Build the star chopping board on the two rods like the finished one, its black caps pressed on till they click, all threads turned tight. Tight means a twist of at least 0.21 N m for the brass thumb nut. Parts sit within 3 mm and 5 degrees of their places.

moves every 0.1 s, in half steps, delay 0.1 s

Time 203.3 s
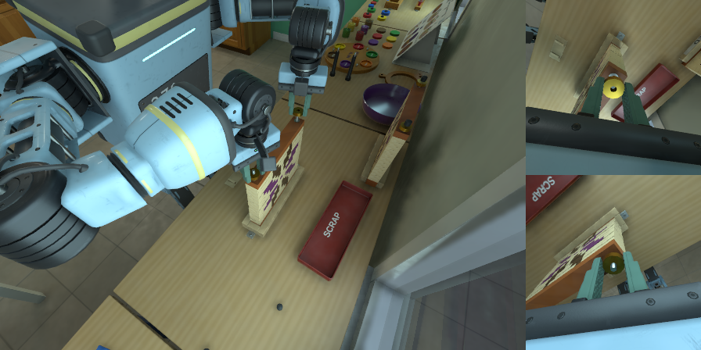C554 R496612334500600500420500440029e438558282 L526609383500600500600500497027e543567457

L500510500500416500500e499496503
L500510500501416502500e499494503
L500508500500416500500
L501510502500416500500
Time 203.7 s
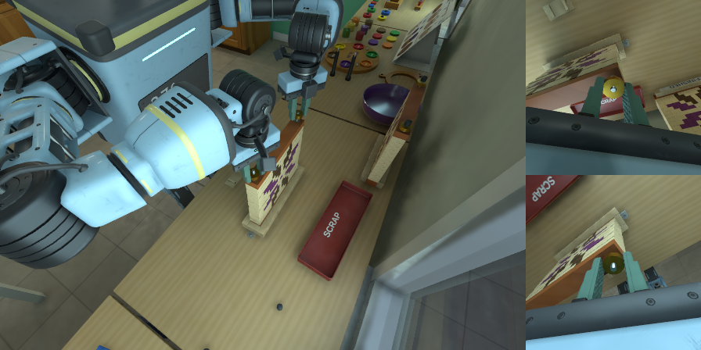C554 R496612334500600500420500440029e438558282 L526611383500600500582500557027e543567458

L500510500500422500500
L502506499500452500500
L502502499500482500500
hold
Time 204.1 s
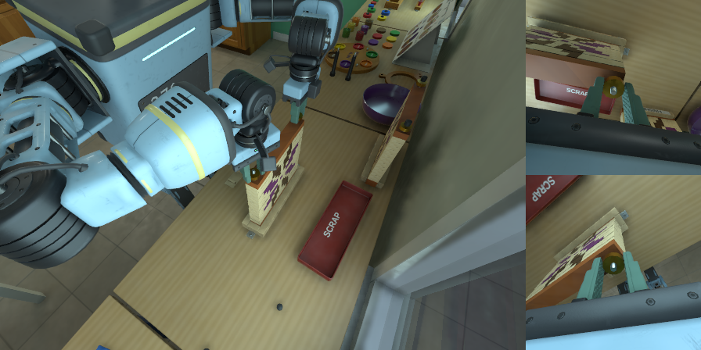C554 R496612334500600500420500440029e438558282 L526612383500600500550500586027e543568458

L500502500
R500502500500508500500 L500502500500504500500
R500502500500548500500 L500502500500544500500
R500502500500590500500 L500502500500588500500
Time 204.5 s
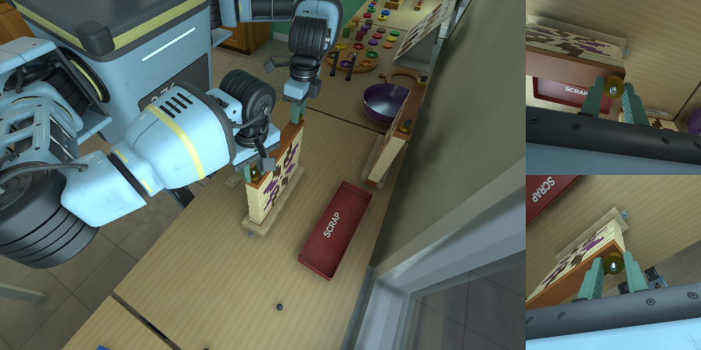C554 R496612334500600500416500446029e438558282 L526612383500600500555500584027e543568458

R500502500501608502500e497492499 L500502500500608500500e502500499
R498502501501612502500 L500502500500612500500
R498502501501614502500 L500502500500614500500
R498502501501614502500e499488503 L500502500500612500500
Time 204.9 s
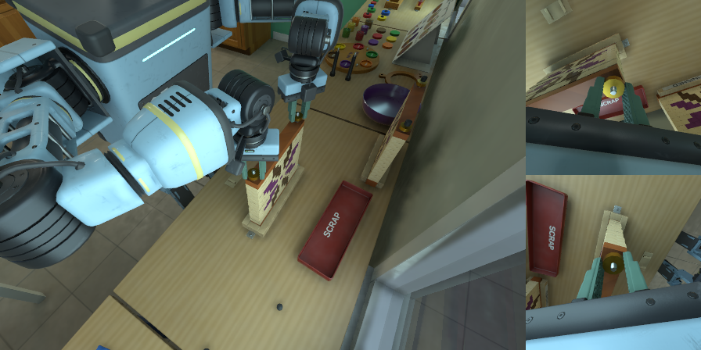C554 R496612334501600500403501523029e437557282 L526612383500600500598500518027e543569457

R499502503501614502500 L501502502500612500500
R499502503502614504500 L501502502498612501500e501500502
R501502502502614504500e501488502 L501502502500612500500
R501502502502612504500 L501502502500612500500
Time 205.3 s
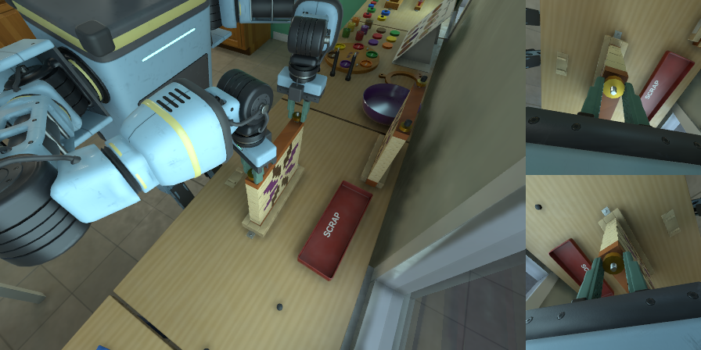C554 R495612334500600499454501589029e437554282 L526613383500600500579500439027e543569457

R501502502503614501500 L503502501500614500500
R501502502503612501500e499488503 L503502501500612500500
R501502502503612501500 L503502501500612500500e499500503
R502502504501612502500 L503502501500612500500
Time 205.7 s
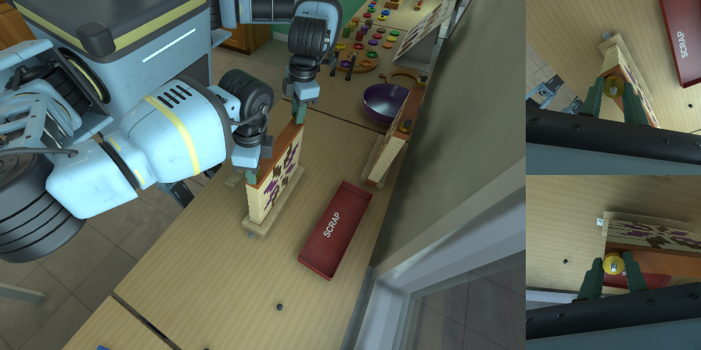C554 R495612334500600499537500593029e437551283 L526613383500600500506500400027e543570457

R502502504501614502500 L503502501498612501500
R502502504503612501500e499488503 L503502501498610501500e501502502
R501502502503612501500 L503502501500612500500
R501502502503612501500 L502502499498614501500
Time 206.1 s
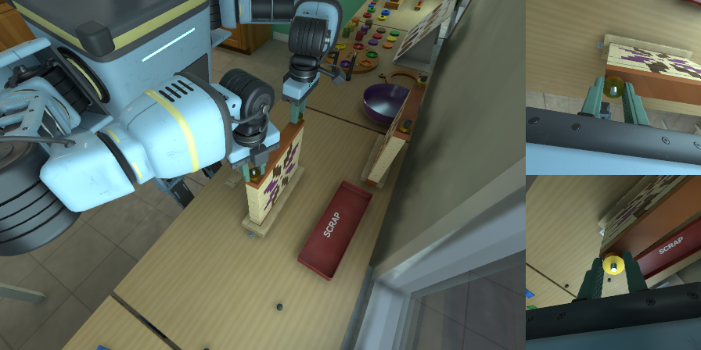C554 R496612334500600499594500533029e437548284 L526613383500600500429500430027e543570457

R503502501501612502500e500484504 L504502498498612501500e501500502
R503502501501606502500 L502502499498604501500
R501502502503566501500 L502502499497566499500
R501502502503522501500
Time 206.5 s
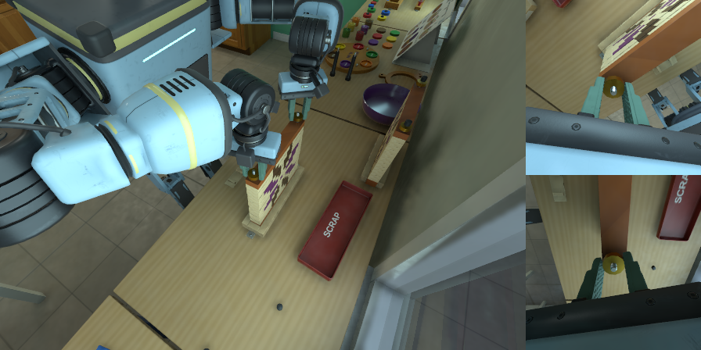C554 R496612334500600499590499457029e437546284 L526613383500600500400500500027e543571457

L502502499500504500500
hold
hold
R501502502501500502510 L502502499500498500510
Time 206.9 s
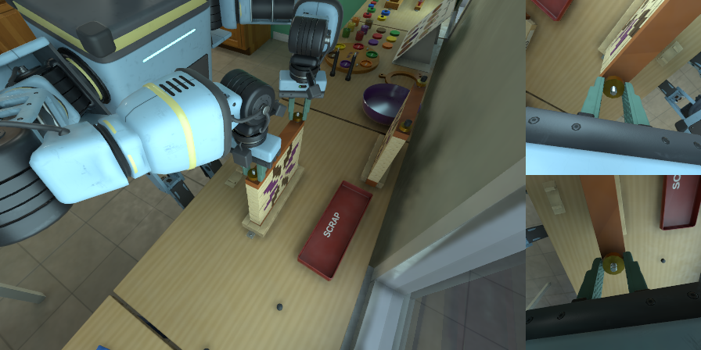C554 R496612334500600500588500453029e437546284 L526613383500600500400500505027e543571457

R501502502501500502507 L502502499500498500509
hold
hold
R500498500500492500500 L497500499500492500500
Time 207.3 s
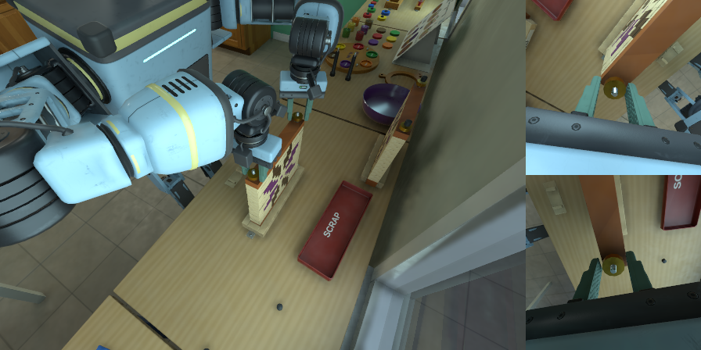C554 R496612335500600500588500453036e437546285 L526613383500600500400500504036e543571457

R500500500499452498500 L497500499500452500500
R500500500499410498500e498508496 L500500500500410500500
R497500499500392500500 L500500500500392500500
R497500499500388500500 L500500500500390500500
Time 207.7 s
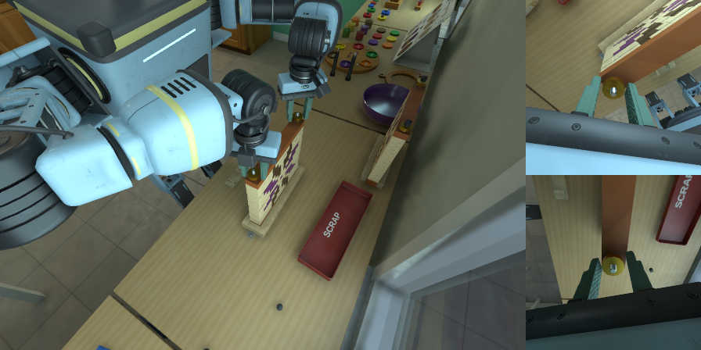C554 R496612335500600500600500497036e437548284 L526613383500600500408500460036e543570457

R497504499499386498500e500514496 L500502500500388500500e500496500
R499500498501386497500 L500500500500388500500
R499498498499388498500 L500500500500388500500
R500500500499388498500e501512497 L500500500503388501500
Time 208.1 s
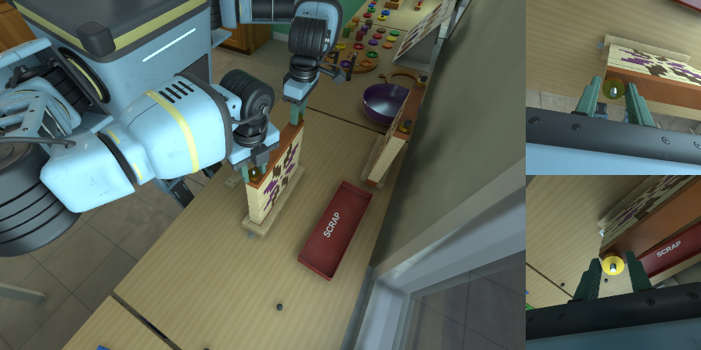C554 R496612334500600500568500573036e437551283 L526613383500600500469500405036e543570458

R500502500500388500500 L500500500503390501500
R499500498500388500500 L500500500500388500500e500492500
R499500498499388498500e501510497 L500500500500388500500
R499500498499388498500 L500498500500388500500
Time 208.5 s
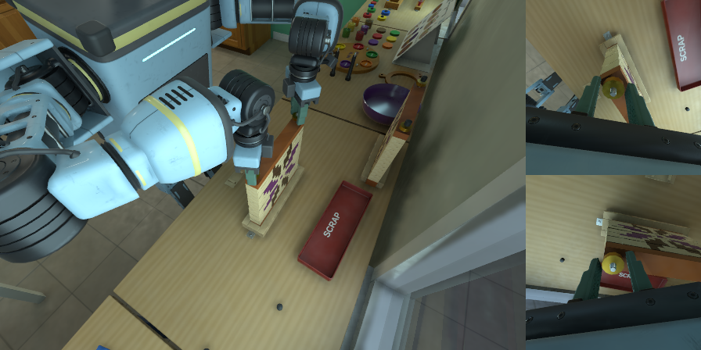C554 R495612334500600500491500600036e437554282 L526613383500600500550500413036e543569458

R502500499499388498500 L499500498502388499500
R502500499499388498500e500508500 L501500497502388499500
R501500497500388500500 L502500499500388500500
R502500499500388500500 L501500502500388500500
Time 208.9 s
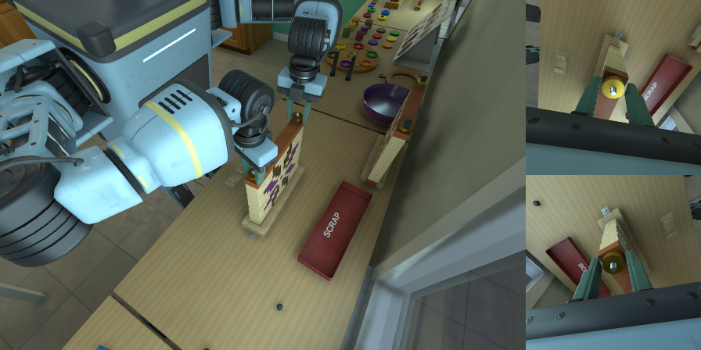C554 R496612334500600500418500558036e437556282 L526612383501600500598499481036e543568457

R500504500499388498500e502510499 L501504502501390502500
R500500500501386497500 L500500500500388500500
R502498499501388497500 L500498500500388500500e501492502
R502500499499388498500e503506501 L500500500500388500500
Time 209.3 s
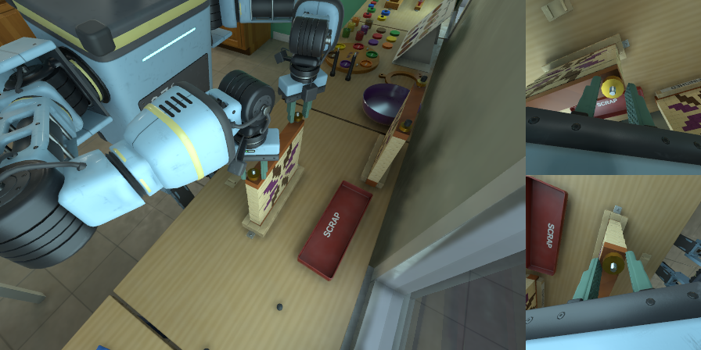C554 R496612334500600500403500477036e437559282 L526613383500600500580500561036e543568458

R500500500499388498500 L500500500500388500500
R501500502499388498500 L500498500500388500500
R501502502500388500500e504506500 L500502500501390502500
R501500502500396500500 L500500500500390500500
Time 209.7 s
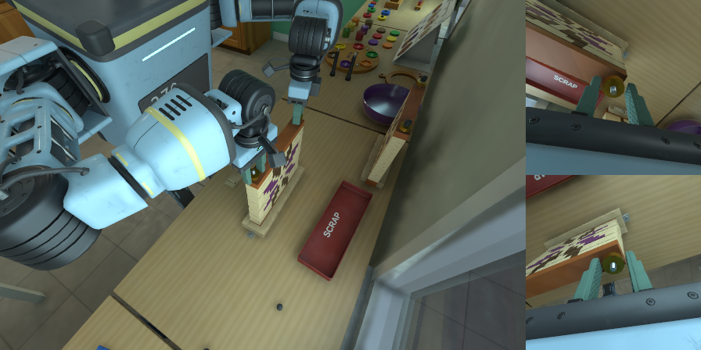C554 R496612334500600500453500412036e438560282 L526613383500600500507500600036e543568458

R500500500499436498500 L500498500502388499500e500490500
R500498500499476498500 L500498500500394500500
L500500500500434500500
hold
